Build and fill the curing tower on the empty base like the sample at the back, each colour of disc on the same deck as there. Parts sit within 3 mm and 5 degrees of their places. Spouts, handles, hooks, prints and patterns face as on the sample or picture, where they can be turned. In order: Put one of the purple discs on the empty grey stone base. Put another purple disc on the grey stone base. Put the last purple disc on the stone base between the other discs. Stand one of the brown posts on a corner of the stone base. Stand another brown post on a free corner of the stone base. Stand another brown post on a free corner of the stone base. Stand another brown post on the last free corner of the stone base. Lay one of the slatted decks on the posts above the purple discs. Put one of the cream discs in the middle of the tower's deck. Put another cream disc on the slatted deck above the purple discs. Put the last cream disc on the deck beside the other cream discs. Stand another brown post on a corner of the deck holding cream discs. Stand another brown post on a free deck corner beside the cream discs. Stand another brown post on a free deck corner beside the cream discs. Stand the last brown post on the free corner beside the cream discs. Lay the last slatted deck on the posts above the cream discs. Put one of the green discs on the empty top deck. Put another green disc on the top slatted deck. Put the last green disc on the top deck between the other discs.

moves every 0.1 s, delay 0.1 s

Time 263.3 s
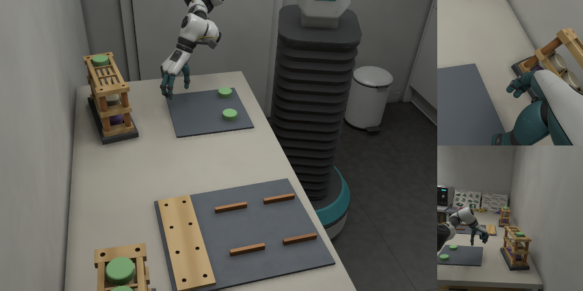C538 R465706590500600500436500423071t515504625i524590626m506590626r490541565l478539560e483664690

R503517500
hold
hold
hold
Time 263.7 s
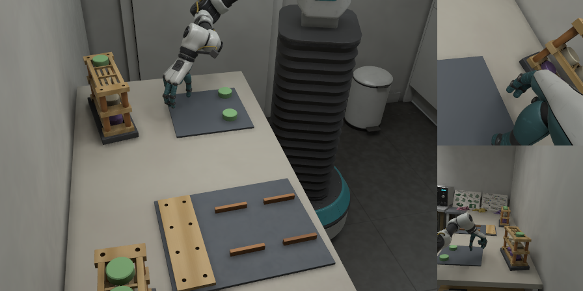C538 R465710590500600500437500423071t515504625i524590626m506590626r490541565l478539560e487670690

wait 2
R499499499
R499499498
hold
R501498499
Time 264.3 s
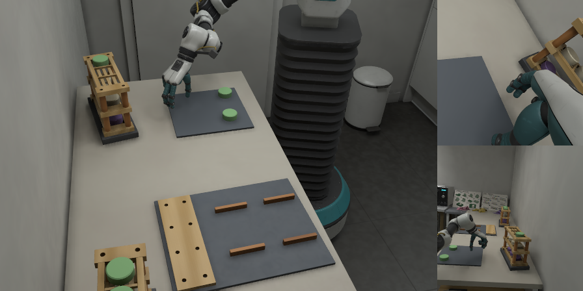C538 R465710590500600500437500423071t515504625i524590626m506590626r490541565l478539560e487671689

hold
hold
B499502499
B496509494
B491520485
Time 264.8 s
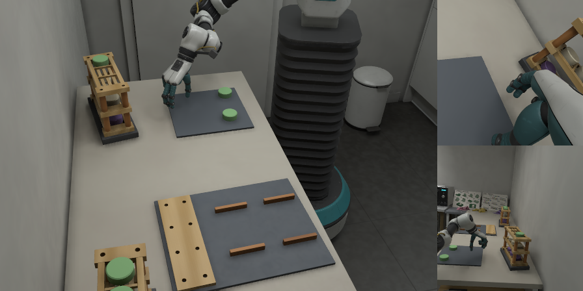C538 R465711590500600500436500423071t515504625i524590626m506590626r490541565l478539560e488671690

R504496501500500501500 B486532477
R506495502 B482542471
B479547467
B478549466
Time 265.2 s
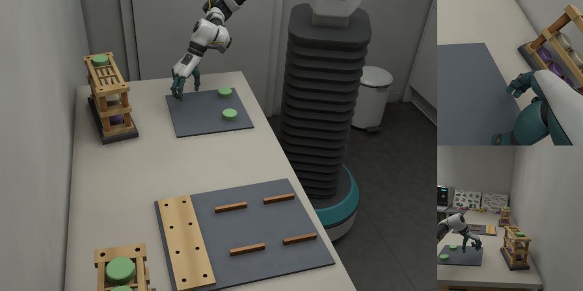C538 R476710606499600500430500428071t515504625i524590626m506590626r490541565l478539560e507671704

B480546468
B482541471
B487531477
B491520485
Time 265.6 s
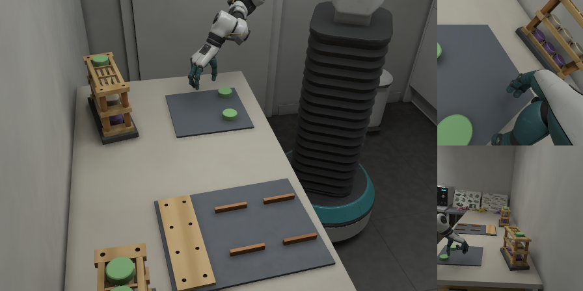C538 R489710622499600500424500434071t515504625i524590626m506590626r490541565l478539560e527671716

hold
hold
hold
hold
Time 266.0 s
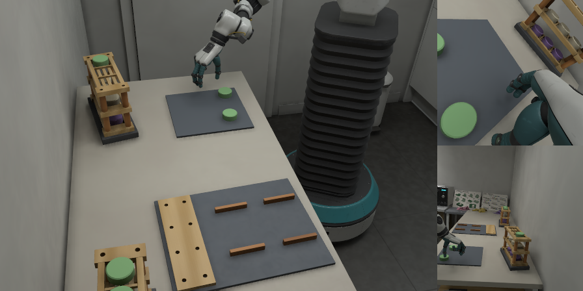C538 R488711624500600500424500435071t515504625i524590626m506590626r490541565l478539560e529671718

hold
hold
hold
hold
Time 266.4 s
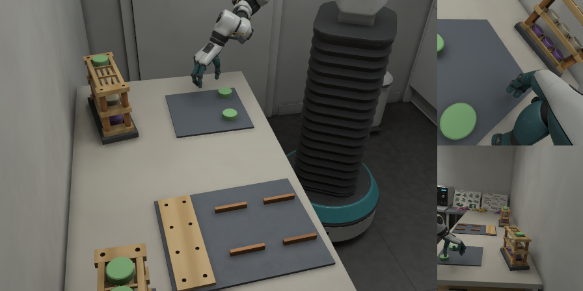C538 R490710624499600500424500435071t515504625i524590626m506590626r490541565l478539560e529671718

hold
hold
hold
R511496497500499500500
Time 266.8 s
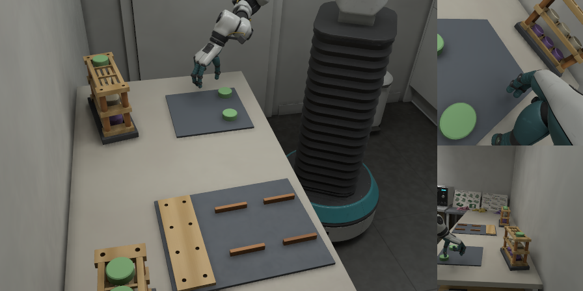C538 R489710624500600500424500435071t515504625i524590626m506590626r490541565l478539560e529671718

R522493493500497500500
R535491489500495500500
R540492487500494500500
R533499490
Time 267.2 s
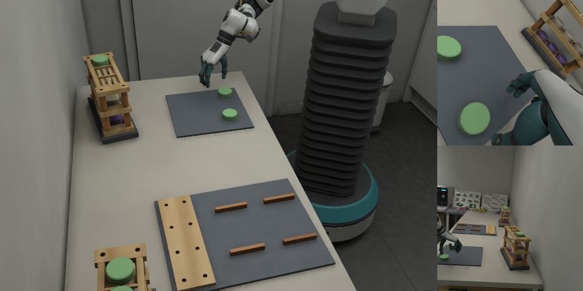C538 R500708620500600500427500431071t515504625i524590626m506590626r490541565l478539560e535678715

R520506493500497500500
R508507497
R503503499
hold
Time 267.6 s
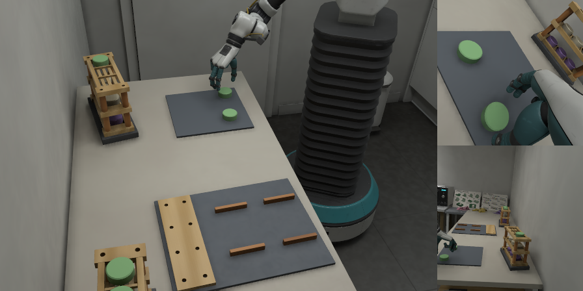C538 R505710619500600500429500429071t515504625i524590626m506590626r490541565l478539560e540684712

hold
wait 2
R501504499t500504500i500496500m500495500
R501510499
R501514499t500504500i500496500m500495500
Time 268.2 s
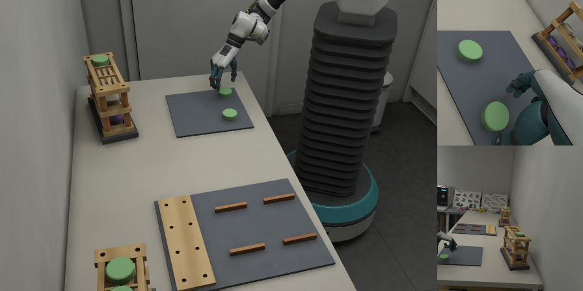C538 R505711619500600500429500429067t515505625i524588626m506587626r490541565l478539560e541685712

R501515500t500504500i500496500m500495500
R501514500t500504500i500496500m500495500
R502512500t500504500i500496500m500495500
R502507500t500504500i500495500m500495500
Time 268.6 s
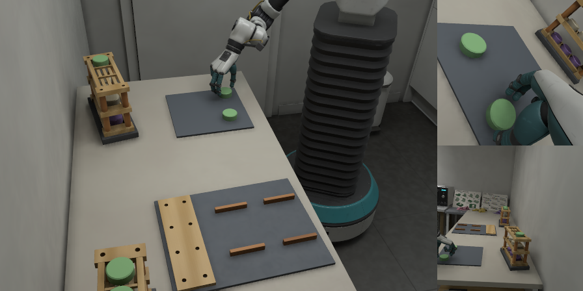C538 R505717619500600500429500429057t515510625i524583626m506581626r490541565l478539560e545688712

Rt500504500i500495500m500495500
Rt500504500i500495500m500495500
Rt500504500i500495500m500494500
Rt500499500i500494500m500499500
